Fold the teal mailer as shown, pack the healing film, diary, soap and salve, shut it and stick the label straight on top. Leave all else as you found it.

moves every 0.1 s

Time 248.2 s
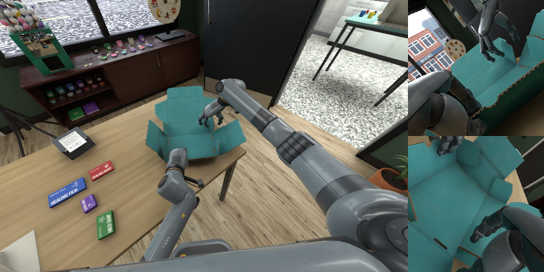C550 R510640389509598515401511487060t524516624i526577625m506607625r485575621e564585308 L475647336497591540507540409000t517462623i524448624m506449624r487451621e448621212 E494550

Rt500512500i499492501
Rt499520500i499487498
Rt500524497i499487498
Rt502524495i499487497
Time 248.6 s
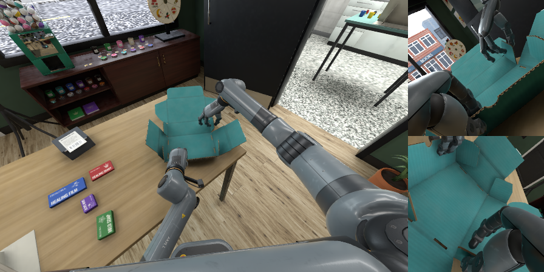C550 R510640389509598515401511487032t524537623i525563624m506607625r485575621e564585308 L475647336497591540507540409000t517462623i524448624m506449624r487451621e448621212 E494550

Rt502519494i499487496
Ri499488495
R500500500t502515493i499488495
Rt503519492i499488495
Rt503523489
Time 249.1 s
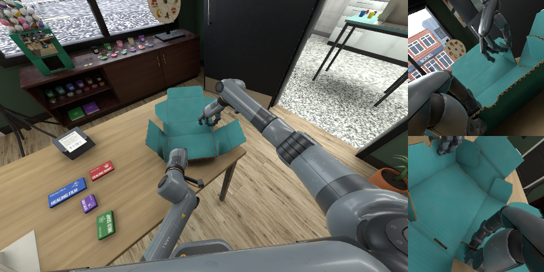C550 R510640389509598515401511487022t525545621i525559622m506607625r485575621e564585308 L475647336497591540507540409000t517462623i524448624m506449624r487451621e448621212 E494550

Rt503523489
Rt503523488
Rt503521489
Lt504471486i499514494r500507496
